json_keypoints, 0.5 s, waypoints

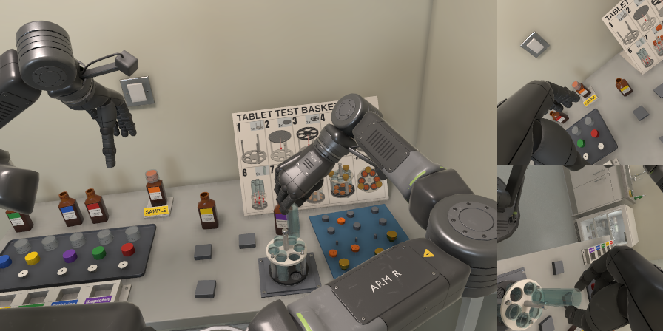R 454 -317 224, 35 27 -90, -61 79 0, 11, tips 15 29 125, 15 65 125, 6 43 69, -10 41 61, -22 40 55. L 437 -12 407, 0 0 -100, -100 0 0, 96, tips 15 12 123, 21 -106 124, 4 -106 125, -13 -107 122, -28 -104 102. Base. Camera -198 -300 721, 85 8 -51, 2 -99 -11
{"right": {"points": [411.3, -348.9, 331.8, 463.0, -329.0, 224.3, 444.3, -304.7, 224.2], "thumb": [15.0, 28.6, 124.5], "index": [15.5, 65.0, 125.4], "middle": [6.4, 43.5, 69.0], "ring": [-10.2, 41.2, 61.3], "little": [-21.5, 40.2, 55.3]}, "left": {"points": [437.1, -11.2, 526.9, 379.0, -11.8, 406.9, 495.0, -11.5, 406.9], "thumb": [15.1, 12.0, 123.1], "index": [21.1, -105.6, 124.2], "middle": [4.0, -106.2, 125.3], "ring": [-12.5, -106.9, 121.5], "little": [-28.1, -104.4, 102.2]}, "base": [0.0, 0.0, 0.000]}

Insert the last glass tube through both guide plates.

{"right": {"points": [411.4, -348.1, 285.1, 459.2, -323.1, 177.4, 446.8, -307.3, 177.5], "thumb": [15.6, 34.2, 123.4], "index": [16.1, 59.5, 124.2], "middle": [6.3, 43.4, 69.3], "ring": [-10.2, 40.9, 61.3], "little": [-21.1, 40.2, 55.1]}, "left": {"points": [437.7, -11.9, 526.6, 379.7, -12.4, 406.6, 495.7, -12.1, 406.6]}}
